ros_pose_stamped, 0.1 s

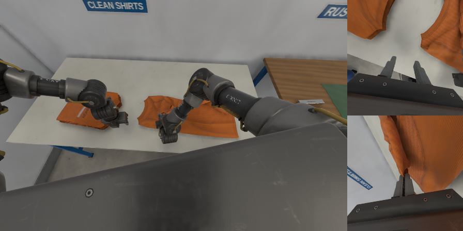R 494 -3 69, 87 14 -47, -49 13 -86, 3. L 449 213 142, 17 4 -98, -10 -99 -5, 48. Base. Head -12 62. Camera 113 -13 766, 46 -10 -88, -21 -98 0
right_pose: {position: {x: 0.4940, y: -0.0028, z: 0.0692}, orientation: {x: -0.590, y: 0.623, z: -0.291, w: 0.423}}
right_gripper: {position: 0.0025}
left_pose: {position: {x: 0.4494, y: 0.2131, z: 0.1418}, orientation: {x: -0.995, y: 0.054, z: -0.084, w: 0.022}}
left_gripper: {position: 0.0478}
base: {forward: 0.0000, left: 0.0000, turn_left: 0.000}
head: {pan: -0.209, tilt: 1.082}

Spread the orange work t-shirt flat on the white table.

right_pose: {position: {x: 0.5120, y: -0.0104, z: 0.0913}, orientation: {x: -0.588, y: 0.634, z: -0.285, w: 0.414}}
right_gripper: {position: 0.0000}
left_pose: {position: {x: 0.4494, y: 0.2129, z: 0.1419}, orientation: {x: -0.995, y: 0.054, z: -0.084, w: 0.023}}
